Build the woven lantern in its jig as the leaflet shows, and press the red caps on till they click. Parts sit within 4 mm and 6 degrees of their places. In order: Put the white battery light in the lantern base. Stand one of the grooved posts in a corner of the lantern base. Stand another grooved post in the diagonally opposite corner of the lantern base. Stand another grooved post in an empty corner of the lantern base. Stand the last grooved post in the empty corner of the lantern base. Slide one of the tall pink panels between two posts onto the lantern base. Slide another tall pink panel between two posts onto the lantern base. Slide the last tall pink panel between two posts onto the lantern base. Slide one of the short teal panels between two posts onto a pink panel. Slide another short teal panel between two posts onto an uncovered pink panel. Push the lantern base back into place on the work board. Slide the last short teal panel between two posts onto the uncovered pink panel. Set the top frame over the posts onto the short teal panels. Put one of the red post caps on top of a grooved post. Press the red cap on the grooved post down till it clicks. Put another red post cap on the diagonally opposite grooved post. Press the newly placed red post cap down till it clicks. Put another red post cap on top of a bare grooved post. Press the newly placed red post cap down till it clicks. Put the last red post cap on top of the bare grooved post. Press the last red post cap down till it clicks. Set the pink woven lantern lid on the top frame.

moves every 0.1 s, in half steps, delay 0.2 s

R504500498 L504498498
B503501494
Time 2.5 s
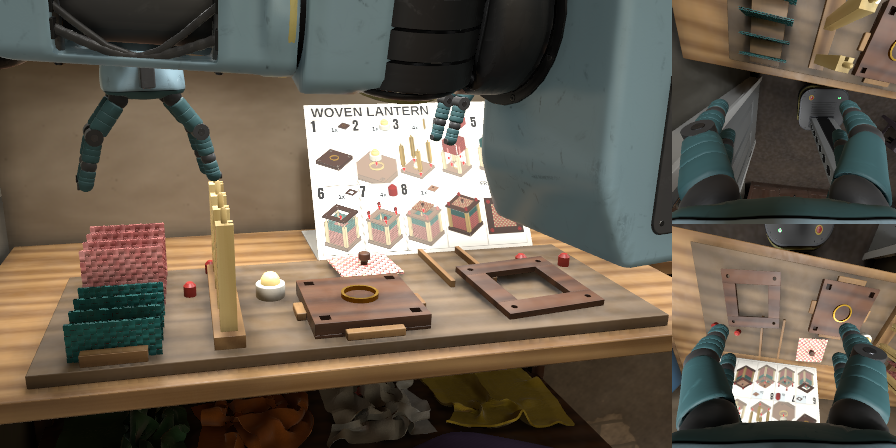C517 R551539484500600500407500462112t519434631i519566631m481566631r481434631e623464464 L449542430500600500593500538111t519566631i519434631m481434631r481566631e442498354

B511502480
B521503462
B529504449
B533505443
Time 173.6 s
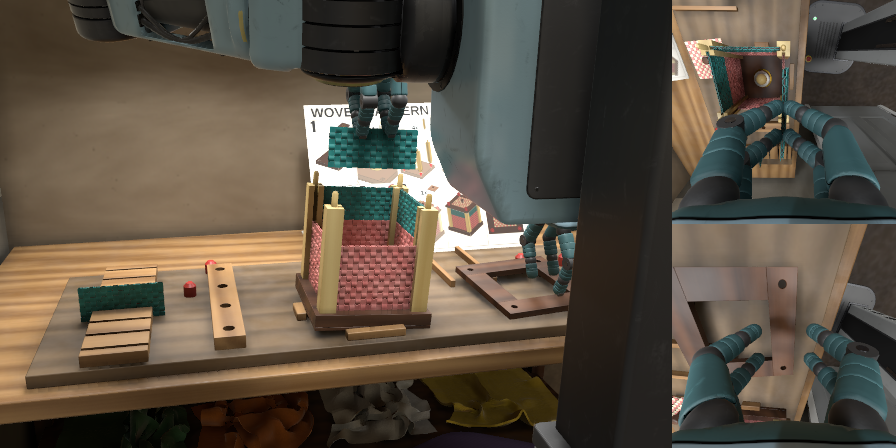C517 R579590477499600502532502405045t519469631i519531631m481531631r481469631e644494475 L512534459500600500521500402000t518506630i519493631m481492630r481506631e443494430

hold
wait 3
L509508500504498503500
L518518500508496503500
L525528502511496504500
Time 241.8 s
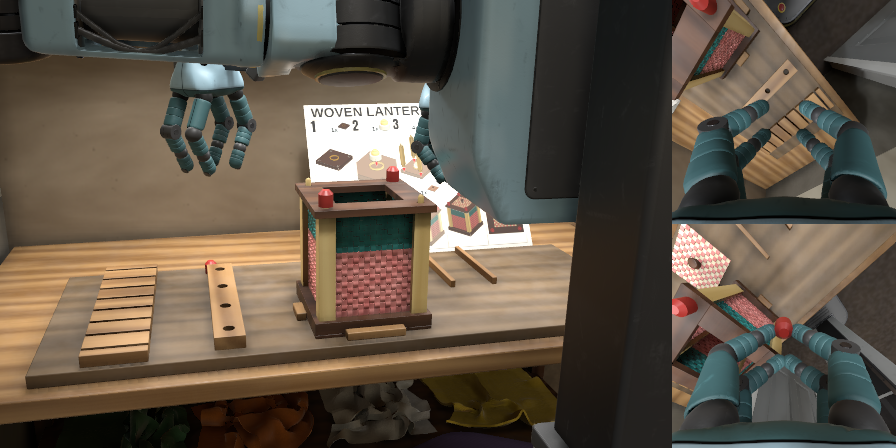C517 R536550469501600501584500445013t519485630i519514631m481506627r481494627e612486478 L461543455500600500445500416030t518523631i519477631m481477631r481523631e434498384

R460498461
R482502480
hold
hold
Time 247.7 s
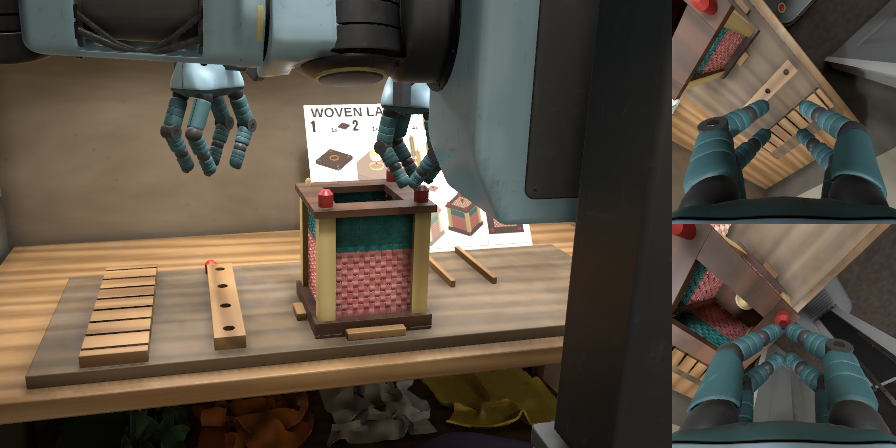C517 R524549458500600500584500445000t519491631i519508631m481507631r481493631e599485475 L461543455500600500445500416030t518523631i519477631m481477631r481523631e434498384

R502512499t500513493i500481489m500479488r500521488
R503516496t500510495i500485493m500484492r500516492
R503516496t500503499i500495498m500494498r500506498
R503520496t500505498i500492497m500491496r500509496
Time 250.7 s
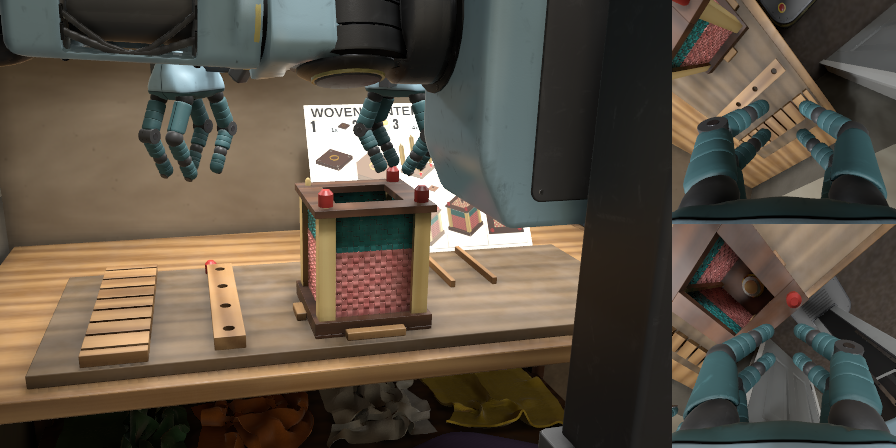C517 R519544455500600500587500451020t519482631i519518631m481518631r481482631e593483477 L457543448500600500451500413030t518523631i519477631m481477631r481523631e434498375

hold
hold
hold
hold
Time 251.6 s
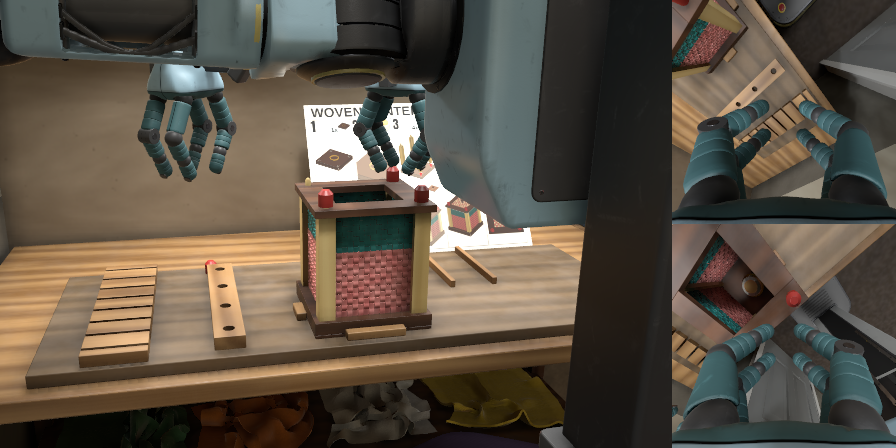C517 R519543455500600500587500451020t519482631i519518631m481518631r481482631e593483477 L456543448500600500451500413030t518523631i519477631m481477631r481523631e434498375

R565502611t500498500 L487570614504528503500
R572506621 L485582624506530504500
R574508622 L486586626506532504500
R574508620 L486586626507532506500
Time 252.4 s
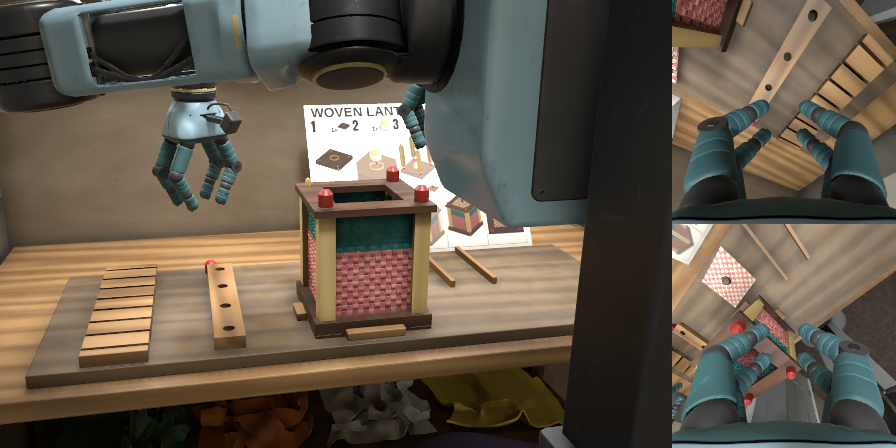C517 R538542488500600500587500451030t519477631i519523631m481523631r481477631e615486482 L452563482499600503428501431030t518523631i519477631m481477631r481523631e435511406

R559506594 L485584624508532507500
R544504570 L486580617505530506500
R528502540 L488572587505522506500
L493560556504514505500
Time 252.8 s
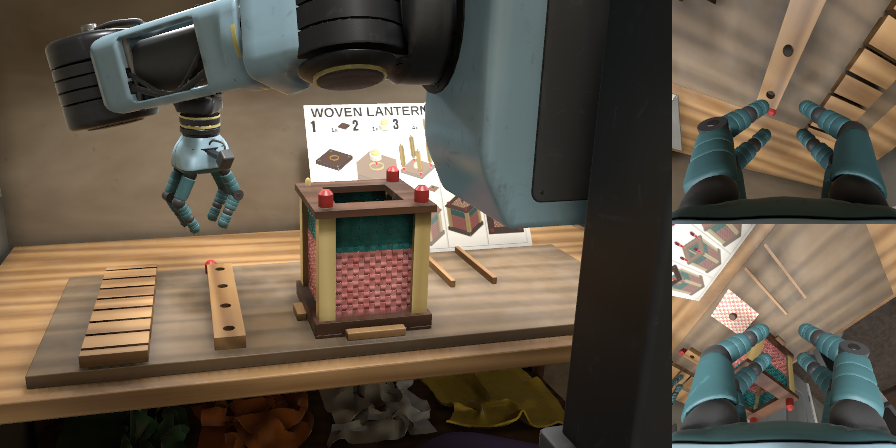C517 R549543508500600499587500451030t519477631i519523631m481523631r481477631e622489482 L449578504497600506417501445030t518523631i519477631m481477631r481523631e443518424

L497538526504508505500
L500518509
hold
hold
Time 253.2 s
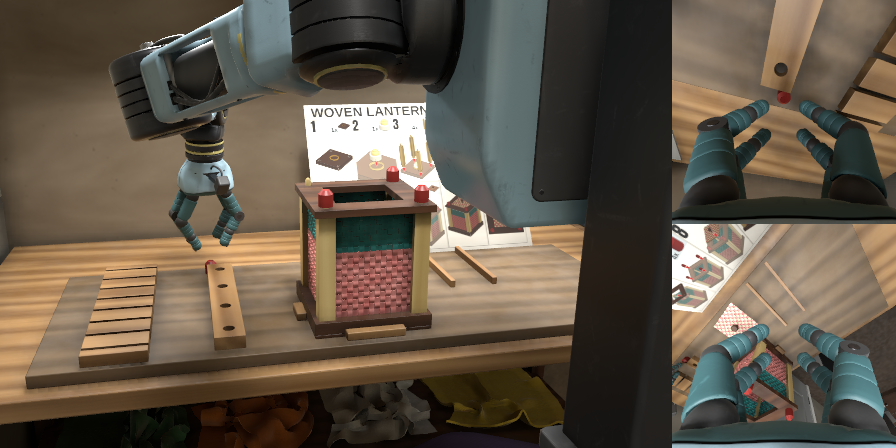C517 R552544513500600500587500451030t519477631i519523631m481523631r481477631e623489482 L447588516496600508411500454030t518523631i519477631m481477631r481523631e453522435

hold
hold
hold
hold
hold
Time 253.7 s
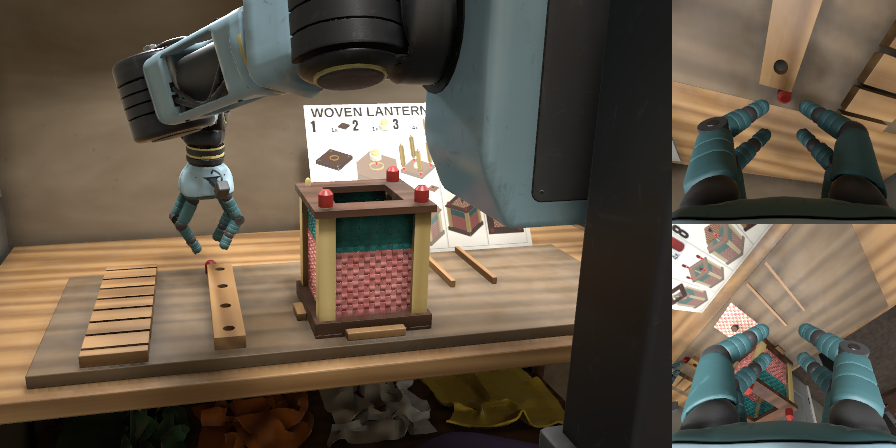C517 R552544513500600500587500451030t519477631i519523631m481523631r481477631e623489482 L447589517495599509411500454030t518523631i519477631m481477631r481523631e453522435

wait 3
L502510499
L500522500
L500532500
L501534502
L503532501
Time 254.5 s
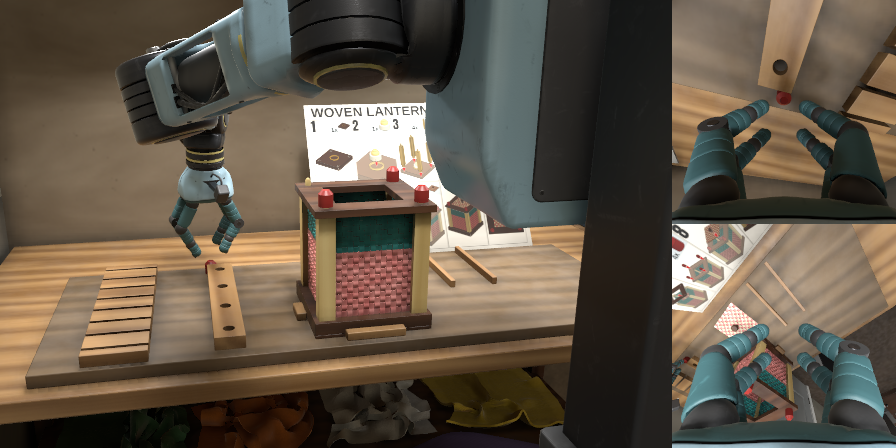C517 R552544513500600500587500451030t519477631i519523631m481523631r481477631e623489482 L446591517495599509411500454030t518523631i519477631m481477631r481523631e454523436

L502528499
L502518499
hold
hold
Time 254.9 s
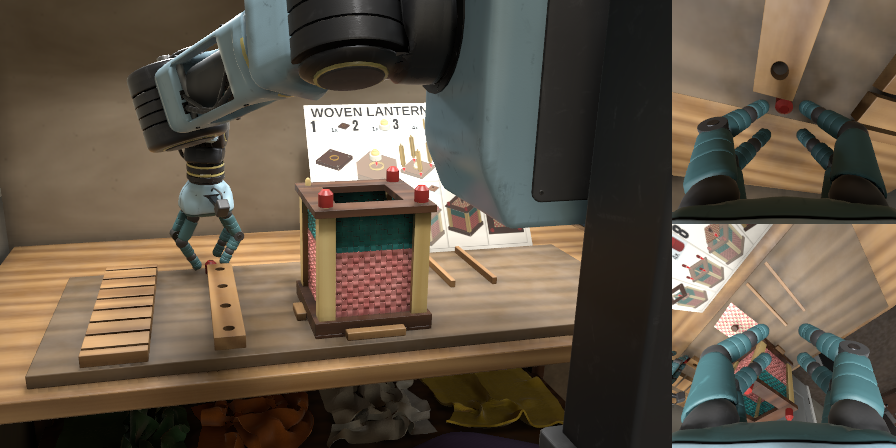C517 R552544513500600500587500451030t519477631i519523631m481523631r481477631e623489482 L446597517495599509411500454030t518523631i519477631m481477631r481523631e456525437

Lt500495500i500505500m500506500r500495500
Lt500490500i500510500m500510500
Lm500505500r500495500
Lt500496500i500505500m500505500r500495500
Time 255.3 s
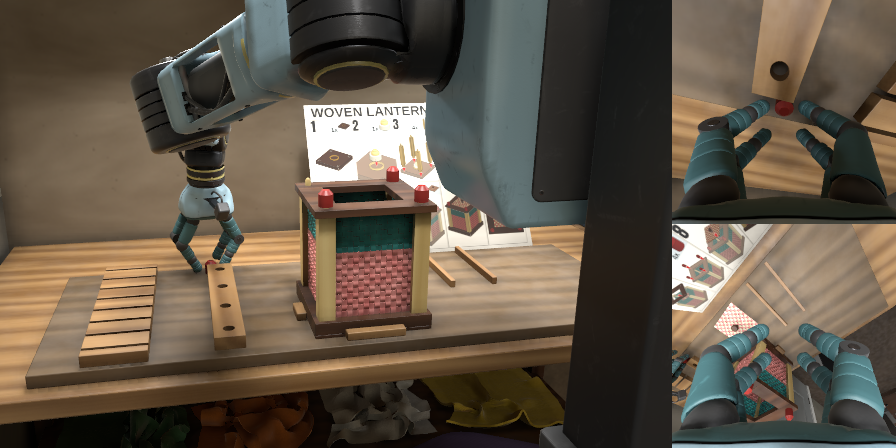C517 R552544513500600500587500451030t519477631i519523631m481523631r481477631e623489482 L446598517495599509411500454026t518521631i519479631m481479631r481521631e457525438

Lt500501500i500499500m500503500r500495500
Lt500497499i500504498m500503499r500497499
Lt500492497i500512495m500510496r500491496
Lt500487495i500519492m500516493r500485493
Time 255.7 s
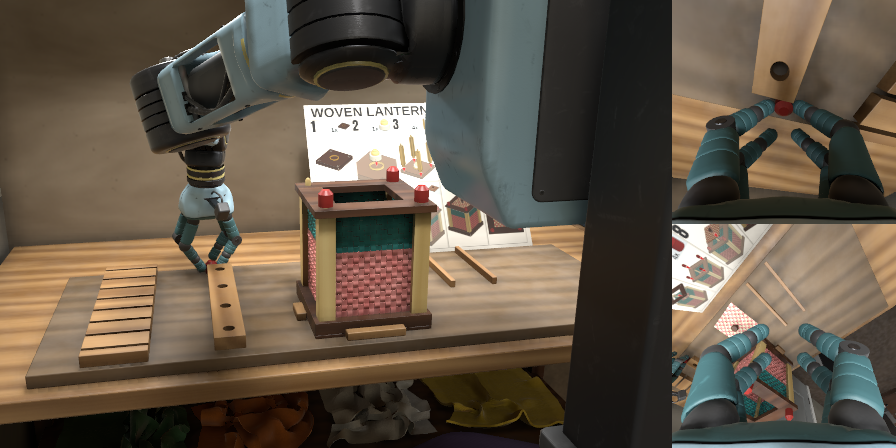C517 R552544513500600500587500451030t519477631i519523631m481523631r481477631e623489482 L446598517495599509411500454017t518516631i519483631m481485631r481515631e457525438

Lt500487495i500520492m500516493r500484493
Li500520492
hold
Lr500492496
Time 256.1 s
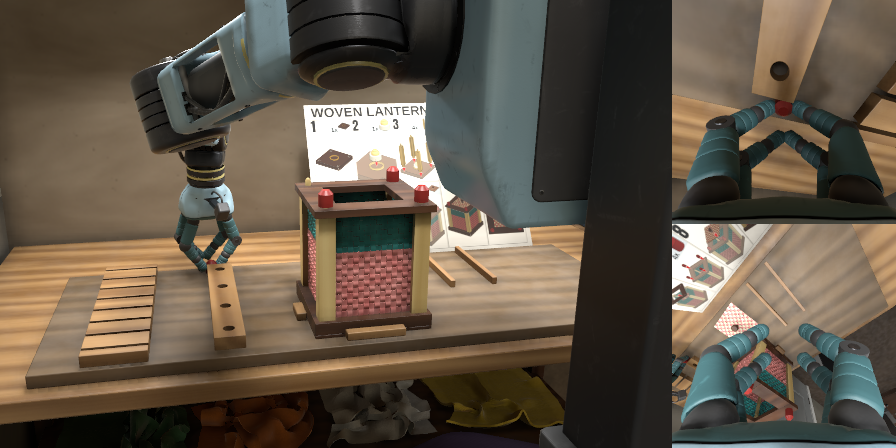C517 R552544513500600500587500451030t519477631i519523631m481523631r481477631e623489482 L446598517495599509411500454013t518514630i519485631m481495627r481507627e457525438

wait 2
L502474499
L504450498
L508430494500496500500
L520422486500492500500e473468484
L541412470500484500500
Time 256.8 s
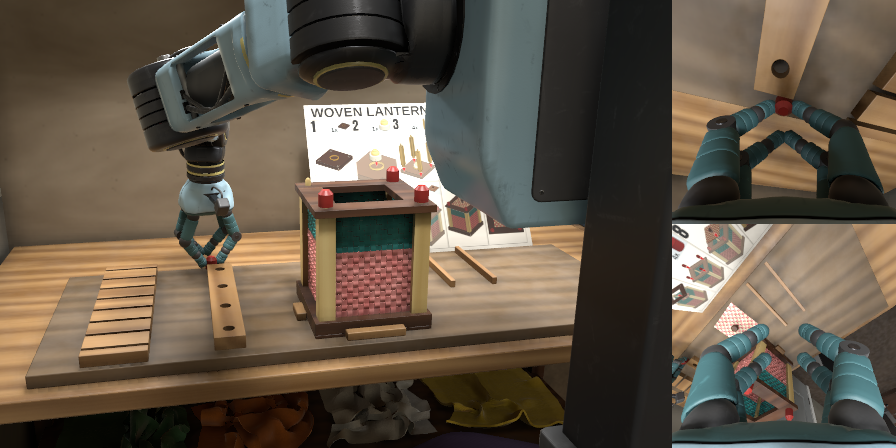C517 R552544513500600500587500451030t519477631i519523631m481523631r481477631e623489482 L446595518495599509411500454013t518514630i519485631m481495627r481507627e456524437

L565402454499478498500
L583392441499470498500
L589388436499468498500
L593386435499466498500
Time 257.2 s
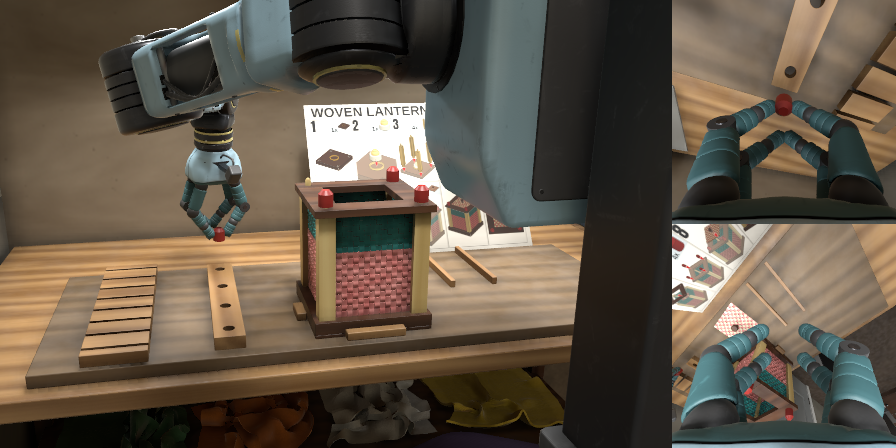C517 R552544513500600500587500451030t519477631i519523631m481523631r481477631e623489482 L452581514494599509415500448013t518514630i519485631m481495627r481507627e450519432

L593386435497466499500
L591392435497466499500
L586402438497468499500
L581422442498470501500e502476510
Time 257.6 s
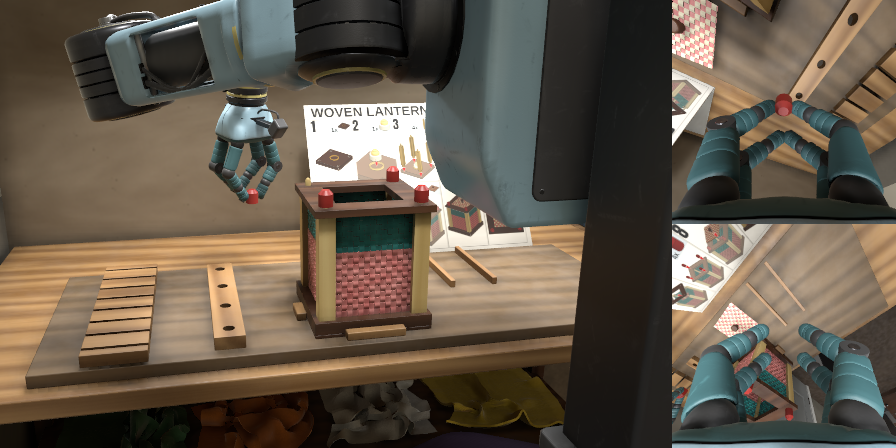C517 R552544513500600500587500451030t519477631i519523631m481523631r481477631e623489482 L466562504493599509426501433013t518514630i519485631m481495627r481507627e445515427

L575444447498472501500
L563468455497476499500
L551486463499482498500
L534496478499488498500
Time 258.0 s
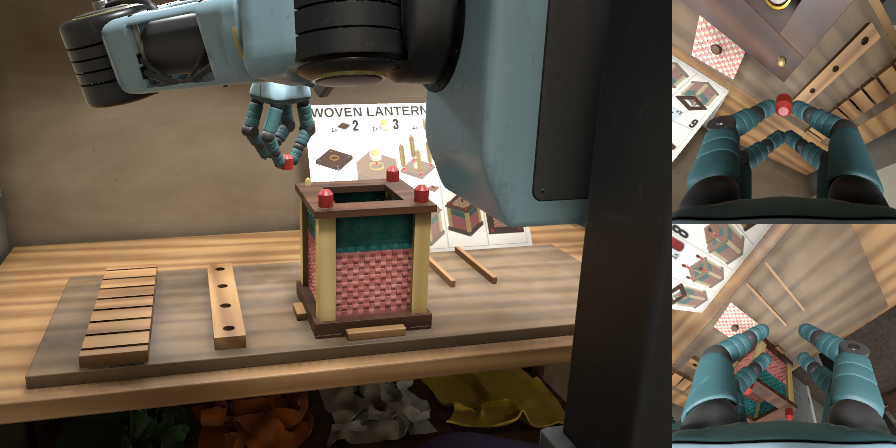C517 R552544513500600500587500451030t519477631i519523631m481523631r481477631e623489482 L480548494491599507439500421013t518514630i519485631m481495627r481507627e444511428

L518498487
hold
hold
hold
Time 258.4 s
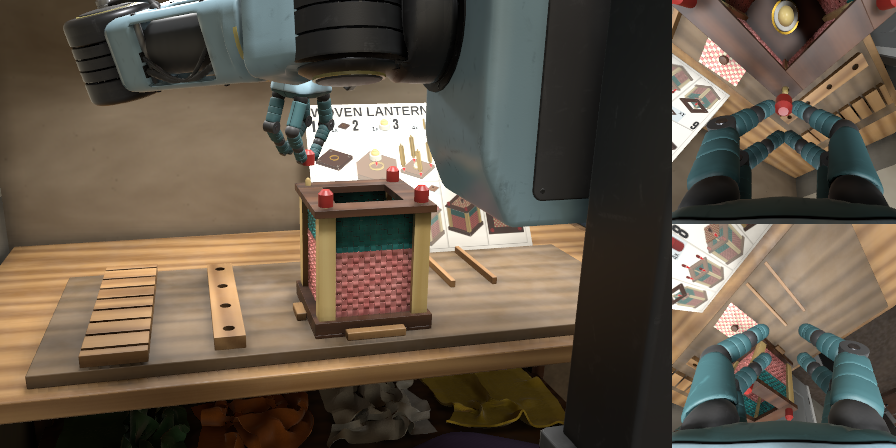C517 R552544513500600500587500451030t519477631i519523631m481523631r481477631e623489482 L486547490491599506446500416013t518514630i519485631m481495627r481507627e445511428

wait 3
L501502497
L501506497
L501510497
L501512497
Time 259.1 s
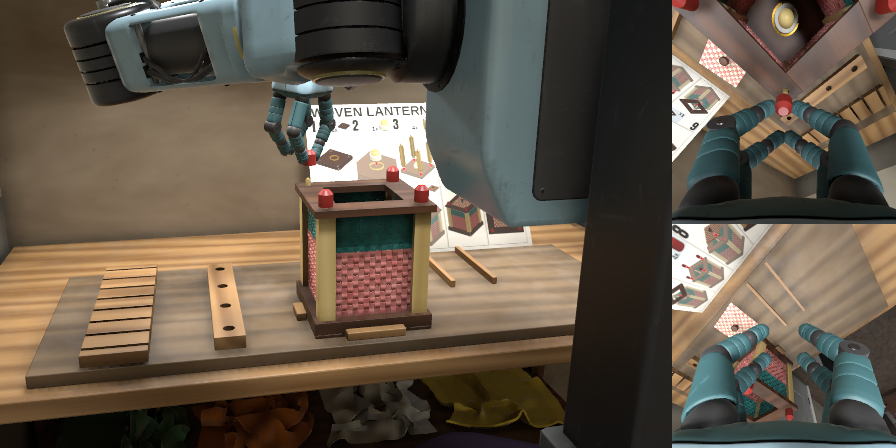C517 R552544513500600500587500451030t519477631i519523631m481523631r481477631e623489482 L486547490492599506446500416013t518514630i519485631m481495627r481507627e445511429

L499514498
L499514498
L499514498
L501512497
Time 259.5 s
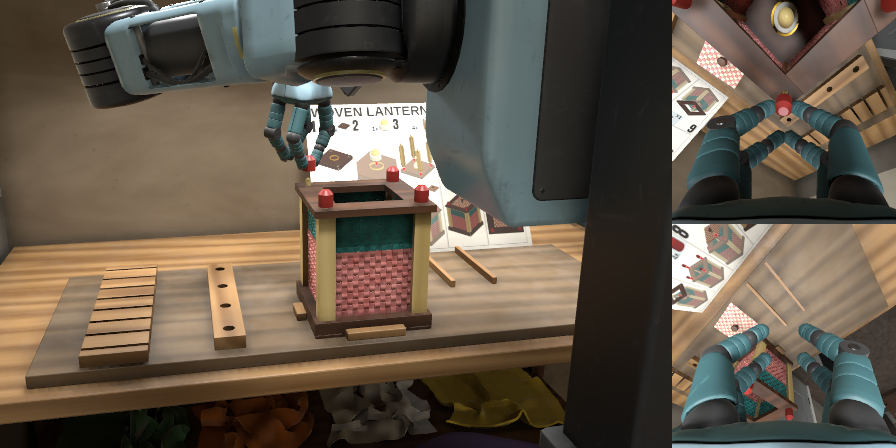C517 R552544513500600500587500451030t519477631i519523631m481523631r481477631e623489482 L486549490492599505446500416013t518514630i519485631m481495627r481507627e445511428

L501512497
L501512497
L501514497
L501514497
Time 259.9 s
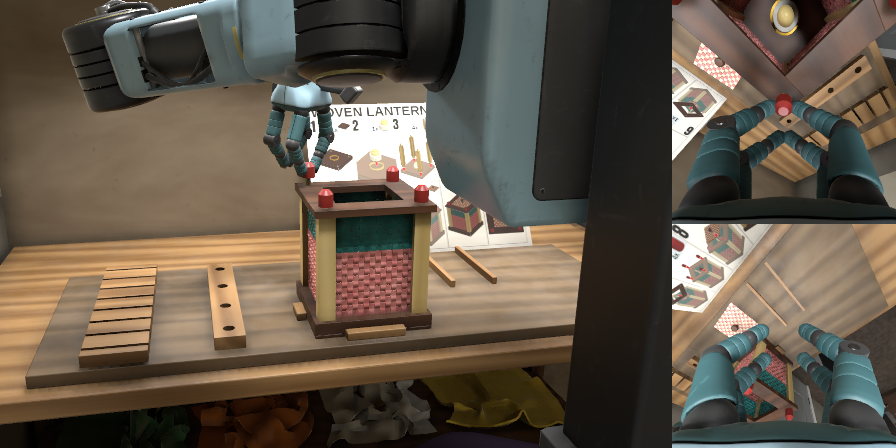C517 R552544513500600500587500451030t519477631i519523631m481523631r481477631e623489482 L486552490492599506446500416013t518514630i519485631m481495627r481507627e444512428

L501514497
L501512497
L502510499
L502498499
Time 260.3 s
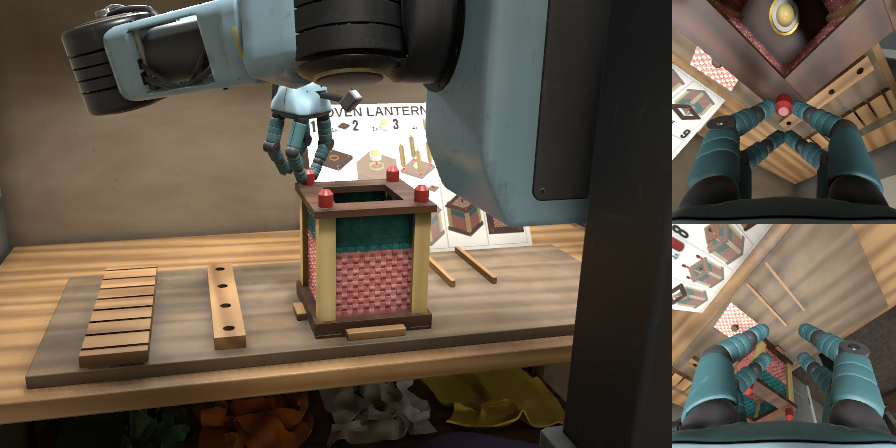C517 R552544513500600500587500451030t519477631i519523631m481523631r481477631e623489482 L486554490492599506446500416013t518514630i519485631m481495627r481507627e444513427

hold
hold
hold
hold
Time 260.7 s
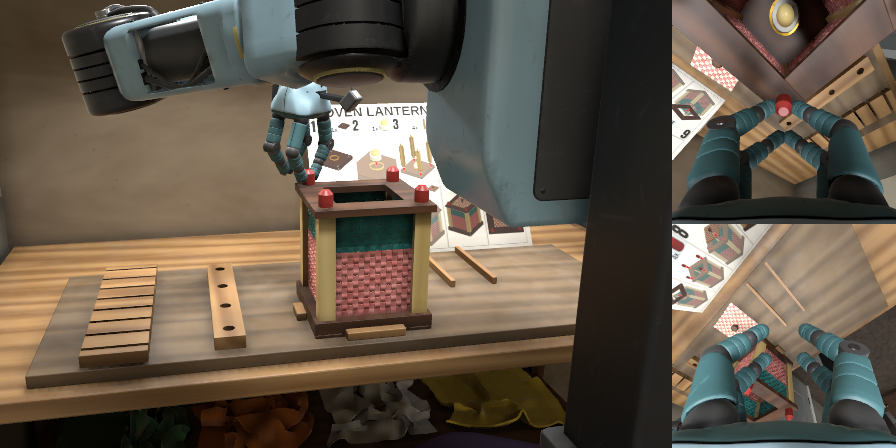C517 R552544513500600500587500451030t519477631i519523631m481523631r481477631e623489482 L486554490492600505446500416013t518514630i519485631m481495627r481507627e444513427

hold
Lt500493498i500511496m500505498r500495498
Lt500499500i500501500m500501500r500499500
Lt500502500i500498500m500498500r500502500
Lt500504500i500496500m500496500r500504500
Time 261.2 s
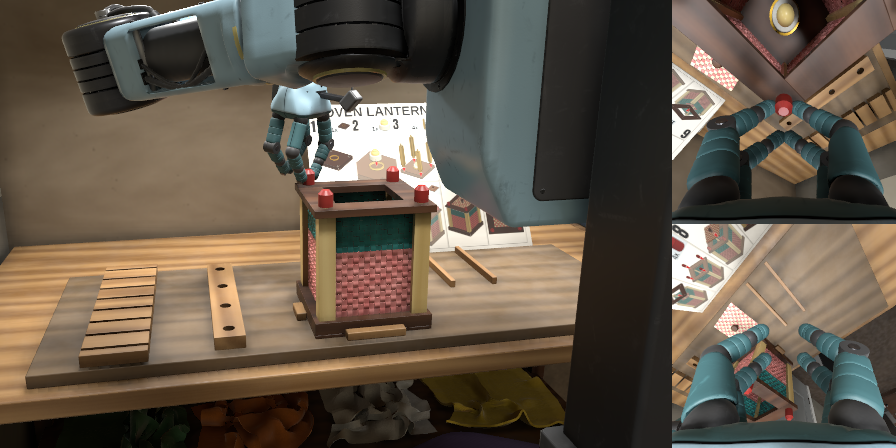C517 R552544513500600500587500451030t519477631i519523631m481523631r481477631e623489482 L486554490492599506446500416013t518514631i519485631m481495627r481507627e444513427

hold
Lt500502500m500498500r500502500
Li500499500m500494501r500504501
Lm500493502r500506502
L501492497t500501500m500492503r500507503
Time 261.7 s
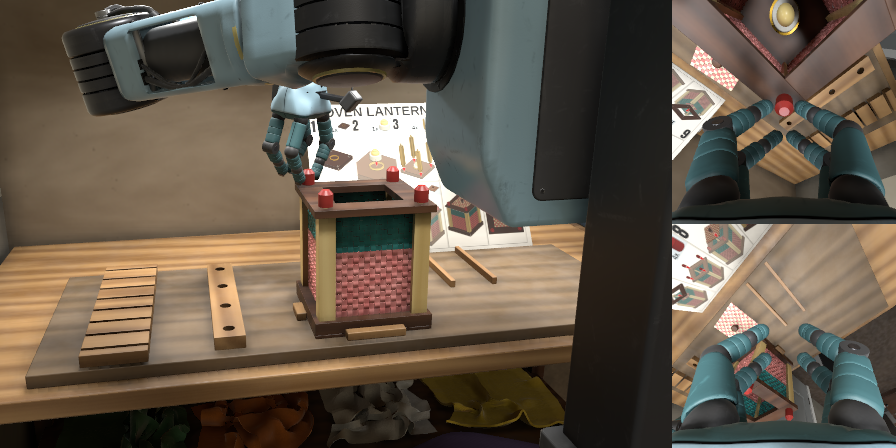C517 R552544513500600500587500451030t519477631i519523631m481523631r481477631e623489482 L486554490492599506446500416021t518518631i519481631m481491628r481510628e444513427

L501480497499500498500m500494502r500506502
L501472497497500493500t500499500i500503499m500499501r500501501
L499470498491500486500t500492498i500513496m500510497r500490497
L500476500489500485500t500498500i500504499m500502500r500498500
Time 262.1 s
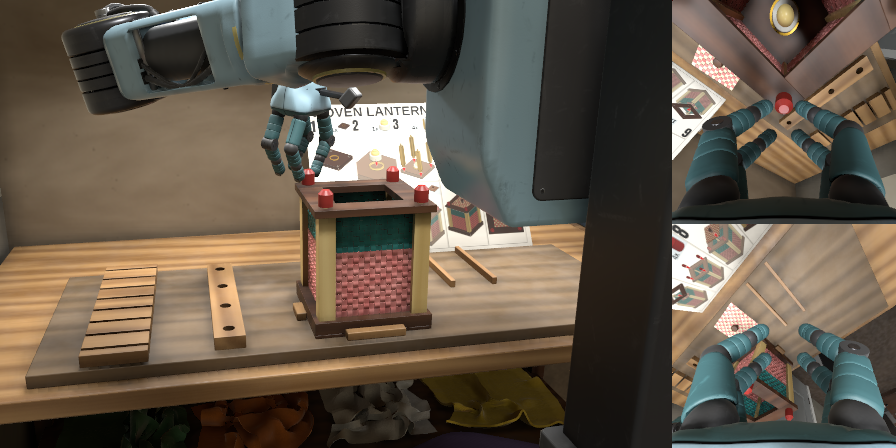C517 R552544513500600500587500451030t519477631i519523631m481523631r481477631e623489482 L486552490492600505446500416022t518519631i519481631m481483630r481517630e444513427

L500484500t500491497i500514495m500513495r500487495
Lt500502501i500496502m500495502r500504502
L501496497499500498500m500495502
L503498496t500499502i500498503m500498503r500502503
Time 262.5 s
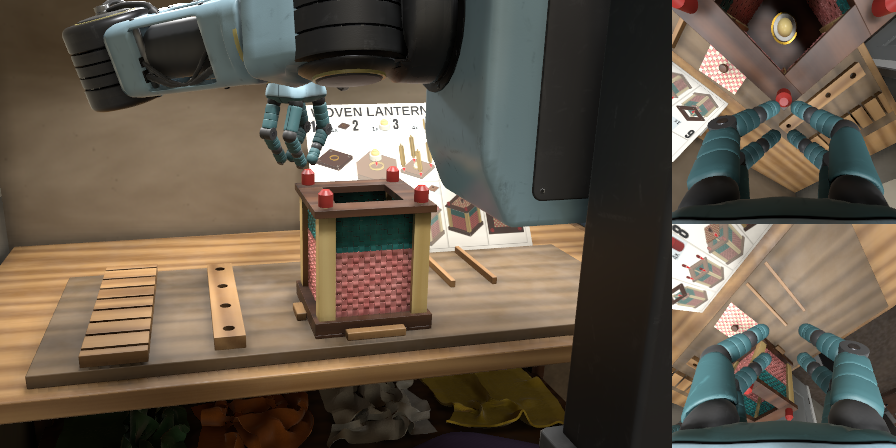C517 R552544513500600500587500451030t519477631i519523631m481523631r481477631e623489482 L486549490499600500446500416006t518513629i519490628m481491628r481509628e445512428

hold
hold
Lt500495500i500504500m500504500r500496500
Lt500495500i500505500m500504500r500496500
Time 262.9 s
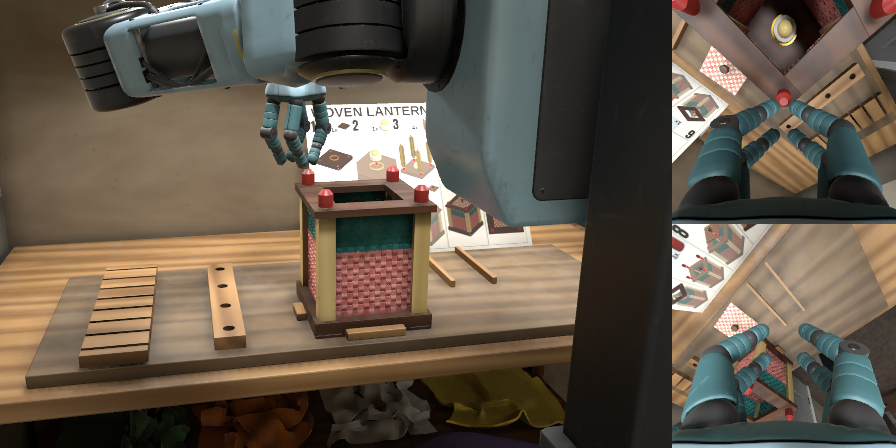C517 R552544513500600500587500451030t519477631i519523631m481523631r481477631e623489482 L486549490500600500446500416008t518512631i519488631m481488631r481512631e445512428

Lt500495500m500504500r500496500
Lt501495500i500505500m500504500r500496500
Lt501499500i500501500m500501500r500499500
L501502497t500494497i500509496m500508496r500492496
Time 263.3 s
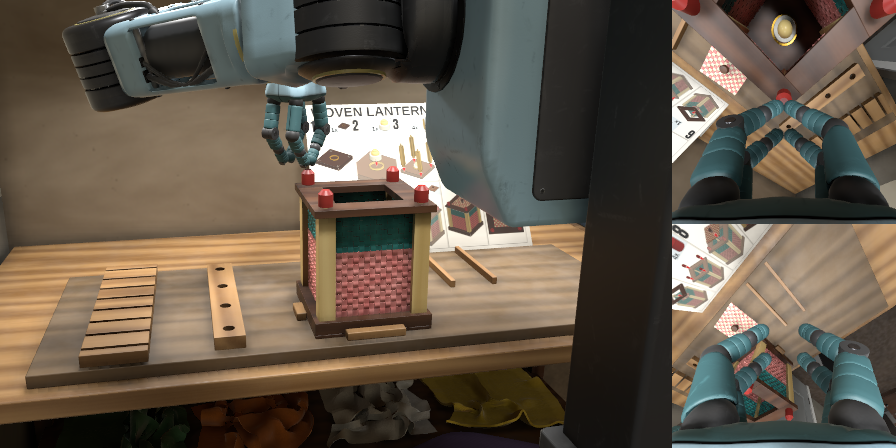C517 R552544513500600500587500451030t519477631i519523631m481523631r481477631e623489482 L486549490500600500446500416000t518507631i519492631m481493631r481508631e445512428

L501508497t500496498i500506497m500506498r500494498
L501514497t500494497i500509496m500508496r500492496
L502516499t500497499i500506498m500504499r500495499
L502516499
L502518499t500494498i500509497m500508497r500492497
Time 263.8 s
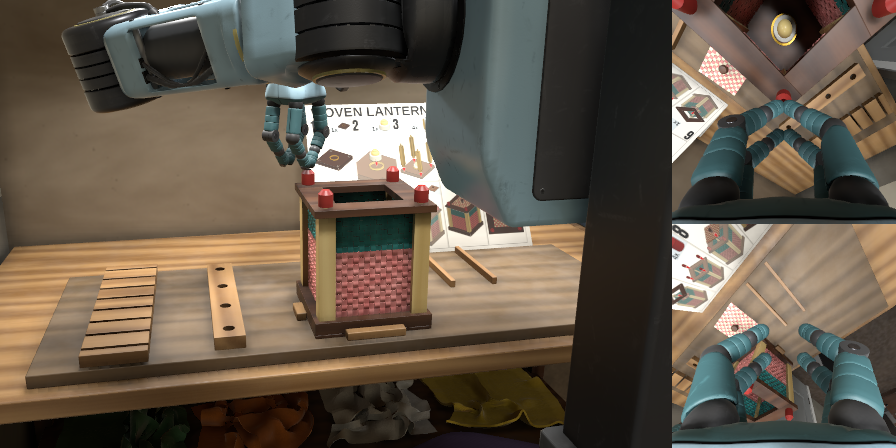C517 R552544513500600500587500451030t519477631i519523631m481523631r481477631e623489482 L486550490500600500446500416000t519505631i519493631m481494631r481506631e444512428

L501522497
L500522500
hold
hold
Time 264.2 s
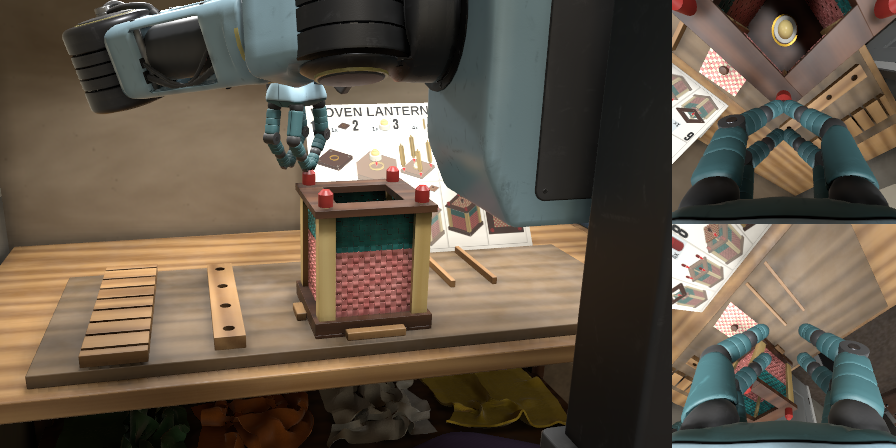C517 R553544512500600500587500451030t519477631i519523631m481523631r481477631e623489482 L486550489500600500446501416000t519505631i519493631m481494631r481506631e444513427

hold
R505488502 L499502498t500495498
R515480504 L500482500t500498499i500505498m500504498r500497498
R537486509 L506464508t500506500i500496499m500495499r500505499e508478516
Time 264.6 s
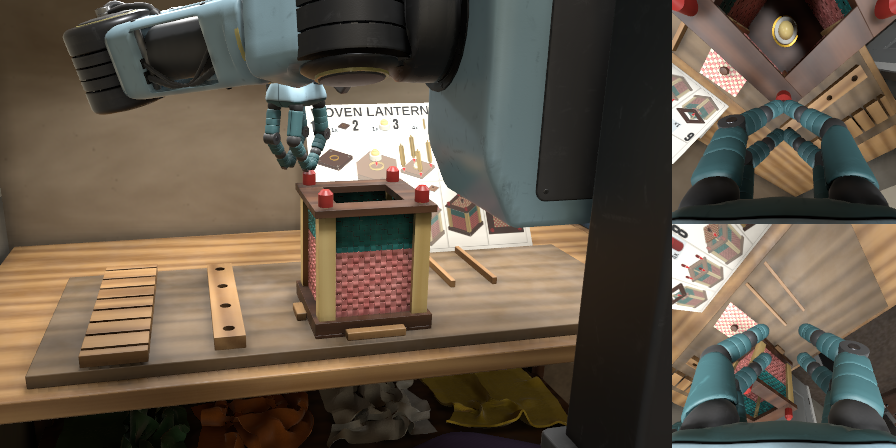C517 R553544512500600500587500451030t519477631i519523631m481523631r481477631e623489483 L486550490501600500446501416000t519505631i519493631m481494631r481506631e445513428

R560500510 L517454518i500495500m500495500r500506500e512462525
R565508507 L539468541t500515500i500483500m500483500r500517500
R558510506 L556494562t500514501m500485501
R536508505 L560520571
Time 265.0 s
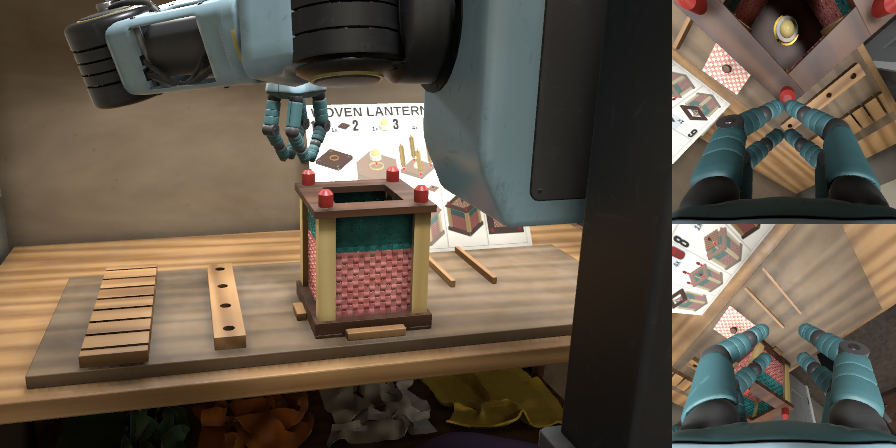C517 R557542514500600500587500451030t519477631i519523631m481523631r481477631e627489482 L486547491500600500446500416001t519509631i519492630m481491630r481509630e445510430

L555540571t500505500r500505500
L556564573i500498500
L560582576
L554606568
